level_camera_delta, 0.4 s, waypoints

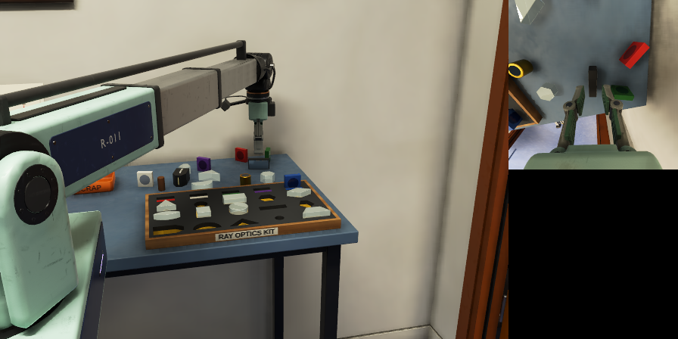R 6 396 1344, 0 100 0, 1 0 100, 30. Base. Camera 462, -1 33 94, 100 2 0

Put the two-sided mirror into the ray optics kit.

R500536500500504500500 B500500500
